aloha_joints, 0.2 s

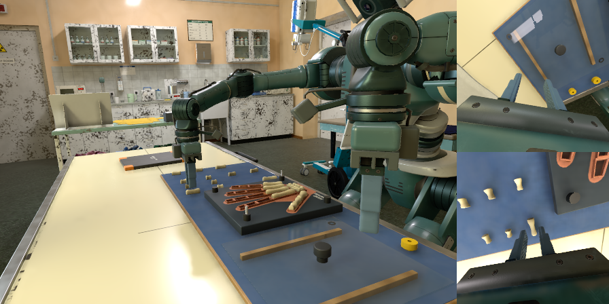R joints 87 22 -102 61 94 -77 41, 586 -163 774, 0 0 -100, 4 100 0, 24. L joints 94 63 -94 89 -88 90 -21, 488 384 869, 0 0 -100, -72 -69 0, 46. Torso joints 292. Base. Camera 783 657 1034, -35 -91 -21, -93 37 -4
[1.646, 1.101, -1.641, 1.548, -1.535, 1.562, -0.358, 0.42, 1.517, 0.392, -1.776, 1.062, 1.641, -1.348, 0.708, 0.22, 0.292, 0.000, 0.000, 0.000]

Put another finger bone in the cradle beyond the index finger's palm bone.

[1.646, 1.100, -1.642, 1.548, -1.535, 1.562, -0.358, 0.42, 1.512, 0.392, -1.777, 1.061, 1.635, -1.342, 0.706, 0.22, 0.292, 0.000, 0.000, 0.000]
